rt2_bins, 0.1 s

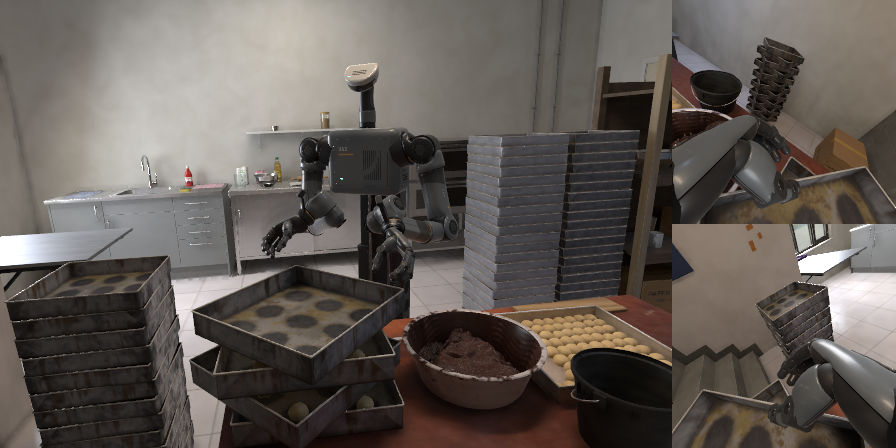R 519 -135 360, 81 4 -58, -13 -96 -24, 37, tips 17 20 124, 26 73 124, 6 74 124, -15 74 121. L 588 263 359, 76 -28 -58, -19 -96 22, 37, tips 17 -20 124, 26 -73 125, 6 -74 125, -15 -73 121. Base. Camera 1513 601 722, -87 -44 -23, -45 89 -4

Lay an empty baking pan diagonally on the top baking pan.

1 128 128 128 128 128 128 157 128 128 128 128 128 128 128 128 128 128 128 128 128 128 128 128 128 128 156 128 128 128 128 128 128 128 128 128 128 128 128 128 128 128
